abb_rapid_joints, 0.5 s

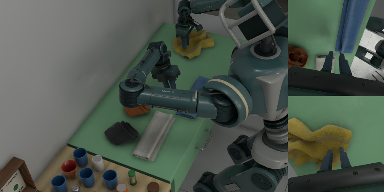R joints 91 35 -103 70 -85 79 21, 569 -243 829, 0 -1 -100, -23 97 -1, 20. L joints 97 34 -100 106 109 -86 -9, 378 103 884, -27 -5 -96, -94 -19 27, 18. Torso joints 318. Base. Camera -533 1157 2174, 52 -51 -68, -75 -66 -8
T_ROB_R: MoveAbsJ [91.1,35.1,-102.8,70.0,-85.2,79.1,21.0], vmax, fine, tool0;
T_ROB_R: g_MoveTo 20.4;
T_ROB_L: MoveAbsJ [96.7,34.2,-99.7,105.6,109.2,-85.6,-9.3], vmax, fine, tool0;
T_ROB_L: g_MoveTo 18.3;
Set_torso [317.6];
Set_base [0.0,0.0,0.0];

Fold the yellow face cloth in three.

T_ROB_R: MoveAbsJ [90.5,35.6,-103.1,71.8,-85.8,78.3,22.4], vmax, fine, tool0;
Set_base [-0.1,0.2,0.0];
